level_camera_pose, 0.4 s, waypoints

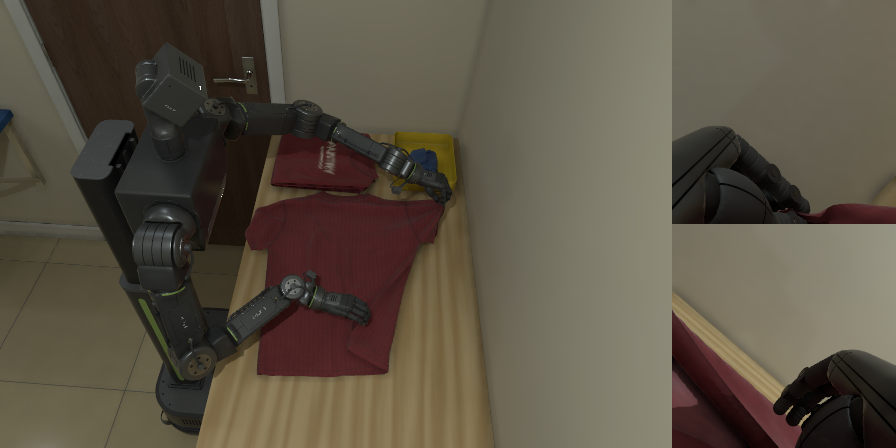R 68 1230 730, 56 82 -13, 80 -57 -18, 37, tips 13 15 104, 18 64 105, 4 64 105, -10 65 102, -23 66 92. L 329 1142 1071, 44 89 -12, -86 45 22, 0, tips 12 -31 105, 20 -39 105, 2 -43 107, -10 -38 102, -23 -40 92. Base. Camera 1265, 0 76 65, 100 -1 0
R517808432556582487580443482037t500500500i500500500m500500500r500500500l500500500 L582785518544589488414545522000t500500500i500500500m500500500r500500500l500500500 B500500500

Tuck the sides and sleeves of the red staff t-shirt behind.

R522808429556582488580443483037m500501500 Lt502481493i496508497m501507496 B501500500
